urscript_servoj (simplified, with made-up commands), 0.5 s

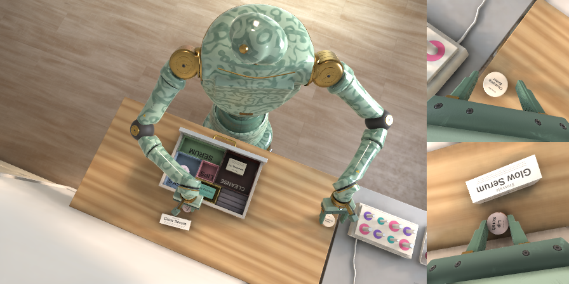R joints 57 37 -59 96 73 -105 -81, 562 -230 814, 32 -10 -94, -30 -95 -1, 39. L joints 45 56 -45 101 62 -75 -117, 583 365 844, 57 4 -82, 8 -100 1, 75. Torso joints 285. Base. Camera 601 -109 2094, -25 -2 -97, -6 100 -1
right: servoj([1.0017, 0.6471, -1.0298, 1.6832, 1.2801, -1.8396, -1.4115])
right: rq_move(165)
left: servoj([0.7920, 0.9841, -0.7849, 1.7591, 1.0789, -1.3165, -2.0334])
left: rq_move(82)
set_torso([0.285])
set_base([0.000, 0.000, 0.0000])

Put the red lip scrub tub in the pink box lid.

right: servoj([1.1351, 0.6973, -1.0337, 1.8743, 1.5529, -2.1041, -1.1723])
right: rq_move(176)
left: servoj([0.7917, 0.9846, -0.7848, 1.7604, 1.0789, -1.3170, -2.0325])
set_base([0.000, 0.000, -0.0001])
